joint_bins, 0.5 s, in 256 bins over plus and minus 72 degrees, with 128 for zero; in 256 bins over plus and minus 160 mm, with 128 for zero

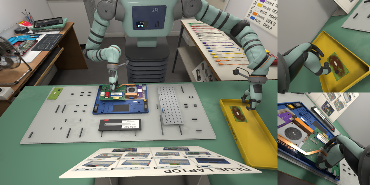R joints 10 34 -28 135 40 -113 88, 382 -200 26, 2 0 -100, 99 -14 2, 18, tips 13 17 91, 14 59 92, 5 36 58. L joints 31 72 -27 87 82 -55 27, 550 445 69, 3 0 -100, -99 10 -3, 12, tips 14 -22 90, 15 -57 92, 6 -36 62. Torso joints 241. Base. Camera 928 -59 581, -68 -1 -73, 1 100 -1

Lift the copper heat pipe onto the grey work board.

132 146 148 113 145 152 109 10 128 128 128 128 128 128 128 128 128 128 128 128 128 128 128 128 40 128 128 128 128 128 128 128 128 128 128 128 128 128
